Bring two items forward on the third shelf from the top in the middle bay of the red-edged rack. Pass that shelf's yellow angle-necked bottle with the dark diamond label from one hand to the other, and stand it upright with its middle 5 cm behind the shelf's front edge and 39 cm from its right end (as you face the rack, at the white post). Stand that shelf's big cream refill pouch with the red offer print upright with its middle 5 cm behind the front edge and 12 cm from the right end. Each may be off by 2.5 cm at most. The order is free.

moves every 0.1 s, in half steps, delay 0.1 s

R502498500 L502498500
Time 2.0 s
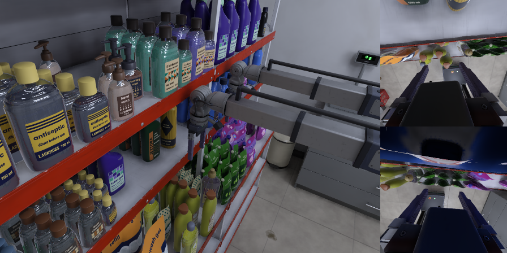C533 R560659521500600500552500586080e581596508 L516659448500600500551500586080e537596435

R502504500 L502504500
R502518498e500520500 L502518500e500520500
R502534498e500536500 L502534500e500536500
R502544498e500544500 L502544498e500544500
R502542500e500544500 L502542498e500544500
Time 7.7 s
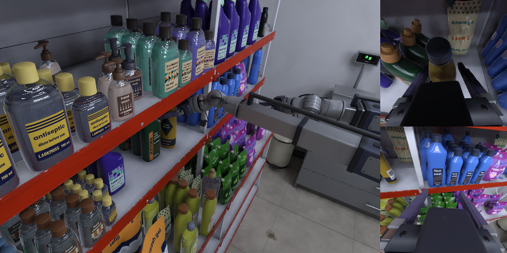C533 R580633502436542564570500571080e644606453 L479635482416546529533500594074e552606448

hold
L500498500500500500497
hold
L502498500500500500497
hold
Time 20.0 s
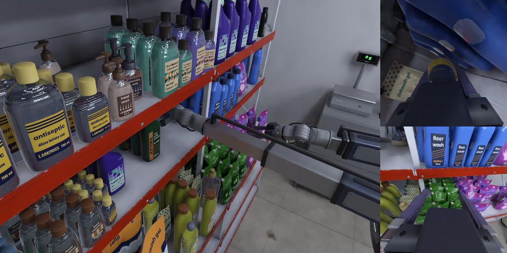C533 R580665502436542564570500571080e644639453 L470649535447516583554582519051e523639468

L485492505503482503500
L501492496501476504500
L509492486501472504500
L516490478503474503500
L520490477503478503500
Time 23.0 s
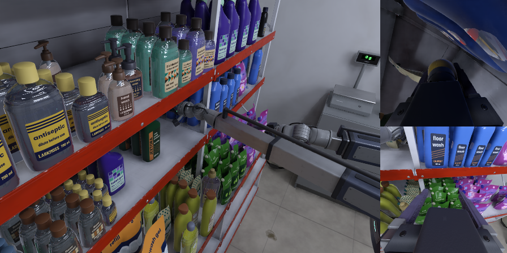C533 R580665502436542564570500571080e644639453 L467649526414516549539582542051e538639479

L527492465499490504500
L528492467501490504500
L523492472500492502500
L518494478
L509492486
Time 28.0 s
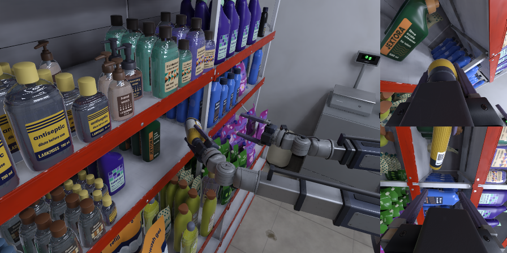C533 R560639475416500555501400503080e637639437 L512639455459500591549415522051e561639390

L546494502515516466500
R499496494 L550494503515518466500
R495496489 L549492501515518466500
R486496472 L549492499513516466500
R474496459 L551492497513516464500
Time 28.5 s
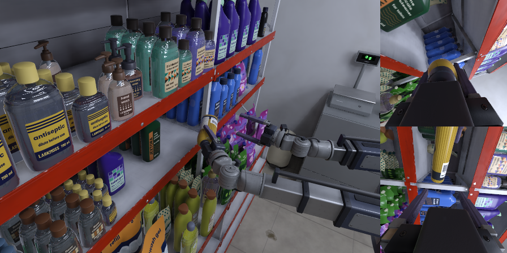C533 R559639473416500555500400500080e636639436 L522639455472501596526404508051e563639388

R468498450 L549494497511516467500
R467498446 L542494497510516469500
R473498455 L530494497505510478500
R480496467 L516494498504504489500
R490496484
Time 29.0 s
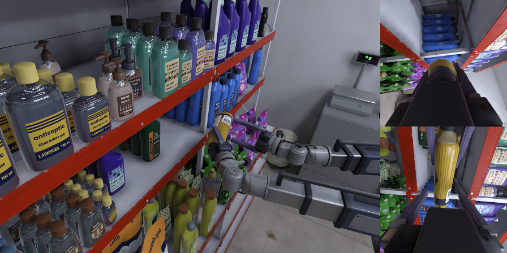C533 R551639461416500555500400500080e629639427 L532639454484501599502400501051e566639386

L502492502503502497500
hold
L502494500
hold
R498498502
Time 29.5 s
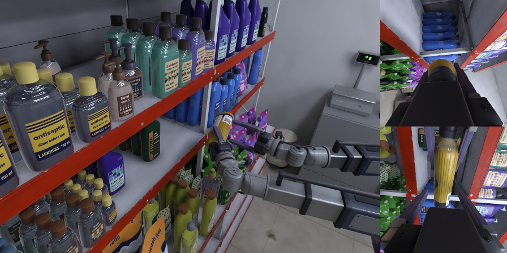C533 R550639460416500555501400500080e627639426 L532639455485501599501400501051e566639386

R491498506
R480500511
R467502516 L502494500503500497500
R460502521498500498500
R459500526
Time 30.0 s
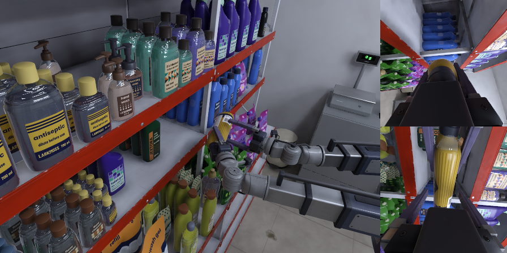C533 R543639463416501554500400501080e621639428 L532639454485501599500400501051e566639386

R462498525
R462496525 L502492502
R468496522
R477496517
R488498511
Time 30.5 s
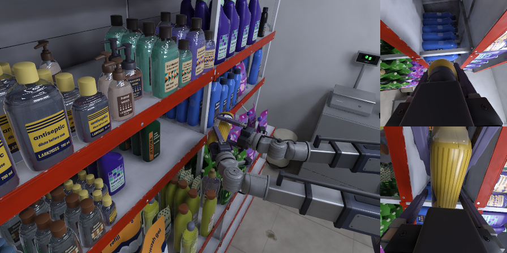C533 R535639468416501555500400501080e613639432 L532639455485501599500400501051e566639386

hold
R500496500 L502494500
R502496500500498500460
R502496500500500500460
R502498502500500500460
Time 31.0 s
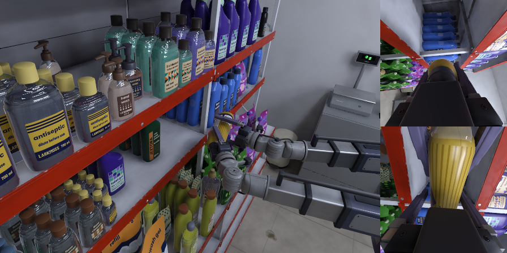C533 R533639469416501554500400501080e611639433 L532639455485501599500400501051e566639386

R502498500500500500460
R502496500500500500460
R502496500500500500460
R502496500500500500490
R502498500500500500490
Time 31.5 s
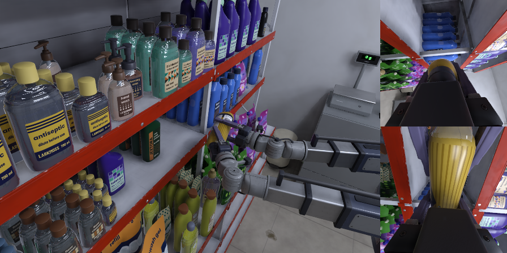C533 R533639469416501554500400501053e611639433 L532639454485501599500400501051e566639386

R504498499500500500490
hold
R502496500
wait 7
R504496501
hold
hold
hold
L502496500500500500529
hold
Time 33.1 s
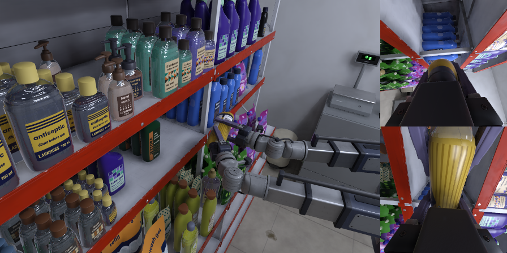C533 R533639469416501554500400501053e611639434 L532639455485501599500400501051e566639386

hold
hold
hold
hold
hold
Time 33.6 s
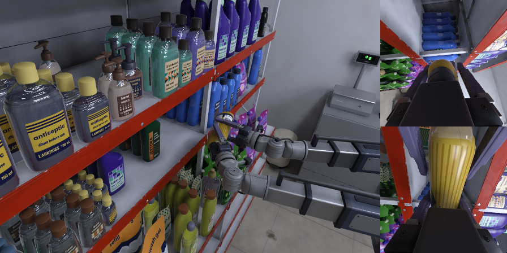C533 R534639469416500554500400500053e611639434 L532639455485500599500400500075e566639386

hold
L504496491
L506496474
L511496446
L515496419
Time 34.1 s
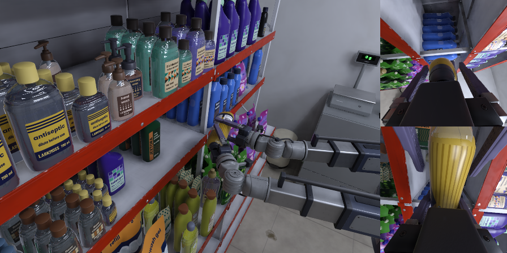C533 R534639470416500554500400500053e611639434 L532639451485500599500400500080e566639384

R502498498 L517498400498500502500
R499498496498500500500 L513498393497498507500
R488500484493500504500 L501500395495494513500
R467502464483500508500 L486504401493492522500
R446504442476500512500 L474506403490490531500
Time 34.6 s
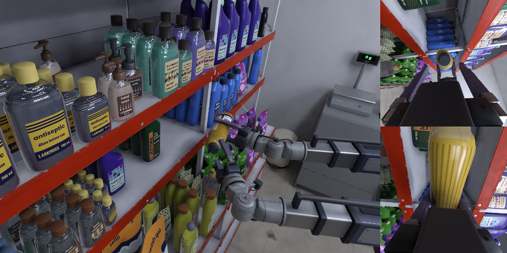C533 R532639467416501554501400504053e610639433 L534640426482501598506400502080e570639364

R431508429470502513500 L468508405487488534500
R423508423467500516500 L467508405485488536500
R423508421467500516500 L468508405485488534500
R425508420467500516500 L468506403485488534500
R424508418467502516500 L470506402485488534500
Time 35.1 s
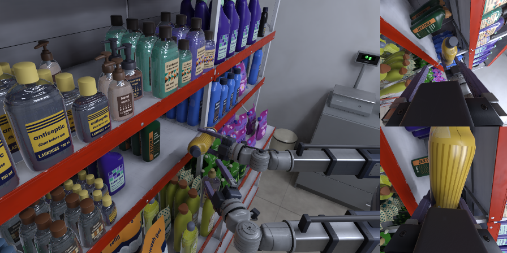C533 R513642449416505554514406530053e593639419 L526642401471505596534407515080e569639345

R425508420467502516500 L470506404483490533500
R424508418467502516500 L473508406483490533500
R426508426467502516500 L476508419481490533500
R427506438467502516500 L483508440481492533500
R428504463469502517500 L487508462479494533500
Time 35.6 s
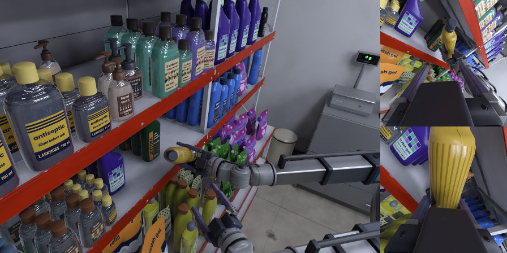C533 R493645429416509554528422556053e573639401 L518645378461509592557425532080e567639328

R428500489469500517500 L490508474479494533500
R428498510471500517500 L491510479476496532500
R431498522471500517500 L494510481476496532500
R435498521471500517500 L493508479476496532500
R439500520471500517500 L495508477476496532500
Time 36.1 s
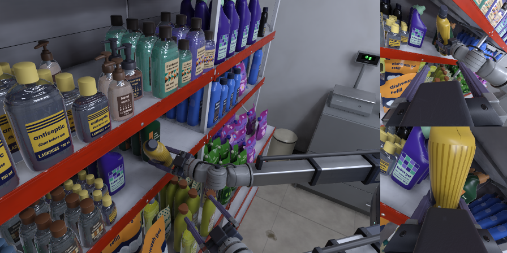C533 R475646428415511552538444573053e554639399 L515648371454514588574451546080e568639323

R452502513469502515500 L493508477476498530500
R471504507467504516500 L493508479476498530500
R490508502466504514500 L495508479476498530500
R500510500464504514500 L497508478476498530500
R504510499464506514500 L496506480477498526500
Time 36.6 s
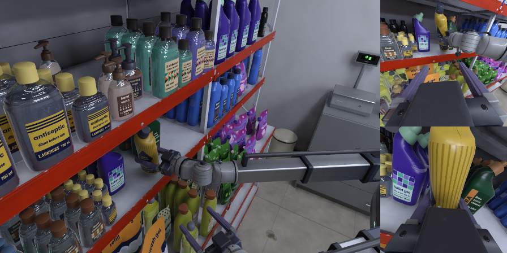C533 R465648430415514551546472584053e544639402 L513651365448518583582483555080e570639321

R503510497464506512500 L497504484482498520500
R503512497469506509500 L500502490489500513500
R502514498477504505500
R502516500484502500500 L502498500498500502500
R500512502
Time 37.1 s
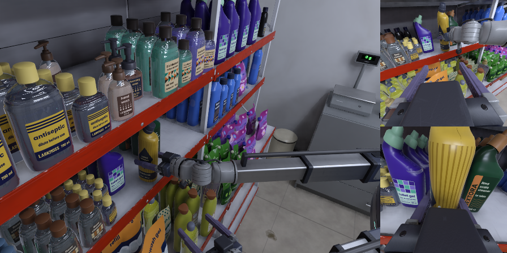C533 R465652429416520550551499586053e543638401 L512652362445521581583500556080e570638319

R503506503497500497500
R502502502
hold
hold
hold
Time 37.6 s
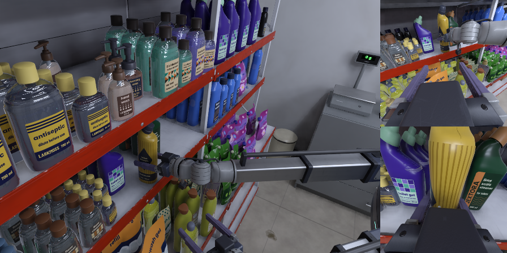C533 R465653430416523550551500586053e542639402 L512652362445521581583500556080e570639319

hold
hold
hold
L499498504
hold
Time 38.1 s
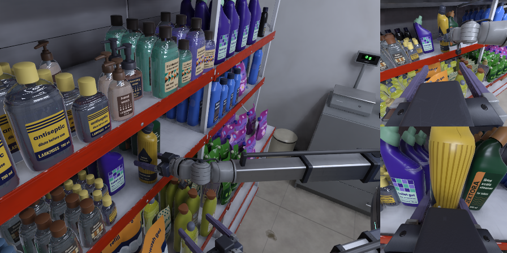C533 R465653430416523550551500586053e542639402 L512652362445521581583500556080e570639319

hold
hold
R506500499500500498527
hold
hold
hold
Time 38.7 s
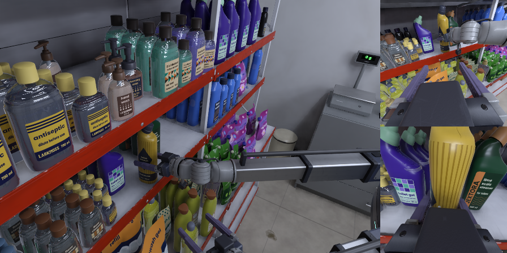C533 R465653430416523550551500586053e542638402 L512652362445521581583500556080e570638319

hold
hold
L502496502
hold
R508496498
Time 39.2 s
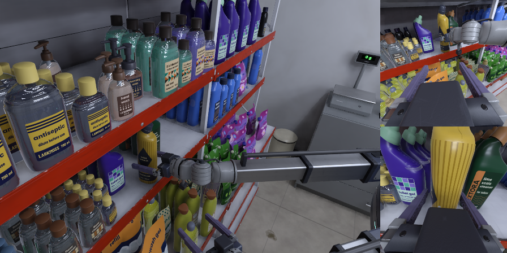C533 R465653429417523550551500586080e542638402 L512652362445521581583500556080e570638319

R520498489
R540498479
R562496466
R577496460 L503498503
R583496467 L504498507
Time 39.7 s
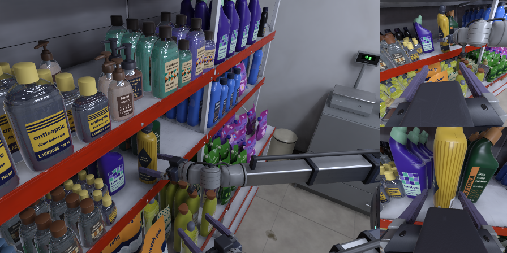C533 R474653424416524550551500586080e549638398 L512652362445521581583500556080e570638319

R582498492 L503498524500496500484
R580498527 L504498552500492500500
R581498560 L506498583500490500500
R581498578 L508500601500488500500
R581498580 L508500609500486500500
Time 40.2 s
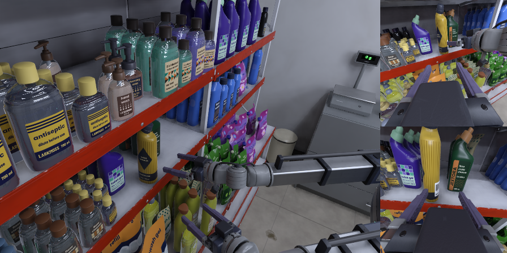C533 R497653430416524550551500586080e574638403 L513652377440521577579500561064e575638333

R580498583 L508500609500486500500
R582498584 L508500611500486500500
R582498584500498500500 L510500610500486500500
R580498583 L512500608500486500500
R580498583 L511500606500486500500
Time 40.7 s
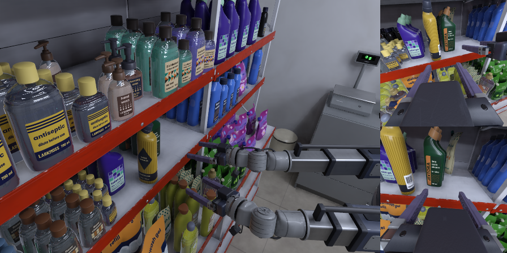C533 R515653449416524549550500586080e590638417 L514653401432522570572500570064e581638354

R582498582 L511500606498486500500
R582500582 L511502606498486500500
R582500582 L511500606500486500500
R580498583 L511500606500486500500
R577498577 L512500600500486500500
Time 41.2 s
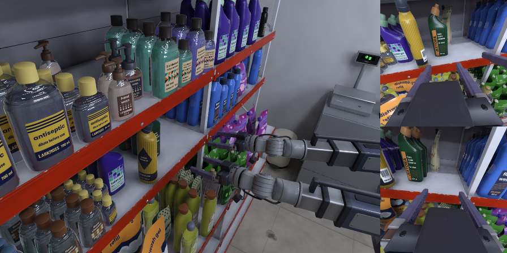C533 R535653469416524549550500587080e611638435 L517653428424523560562500578064e588638380

R569498569 L512500590500488500500
R561500560500500500500 L512500579500490500500
R555500555 L510500572500490500500
R553500556 L509500570500490500500
R556498557 L512500571500490500500
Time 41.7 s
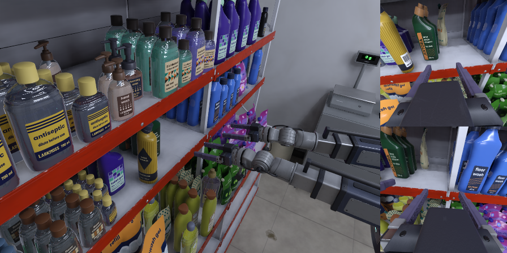C533 R553654487416524548550500587080e630638450 L519654452418524552553501585064e592638406

R558498559500498500500 L513502575500490498500
R563500562 L511500577502490500494
R569500569 L497498577502490500500
R576498575 L477496571500490502500
R579498579 L451494558500490502500
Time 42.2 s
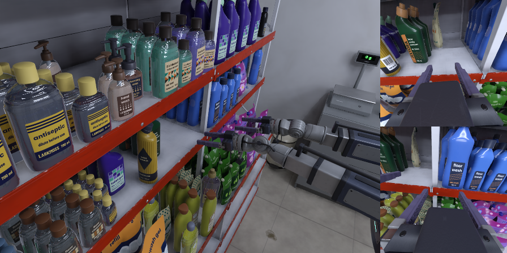C533 R568654502415524548549500587080e641638460 L520654469414524545546500589058e594638422

R577498579 L432492544503492503500
R575500580 L417490533503492503500
R576498582500498500500 L413490532503494503500
R578498583 L413490532501494504500
R580498583 L415488533501494506500
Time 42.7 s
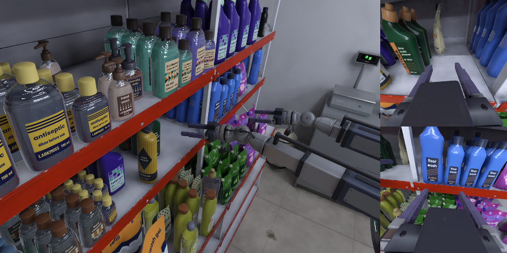C533 R589654525415524547548501587080e661638478 L499652481410521539540500592058e574638440

R579498577 L415488533501492506500
R578498573 L415488531503492505500
R560498556 L415488531503494503500
R536498535 L417490531501494504500
R518498515 L430490526501494504500
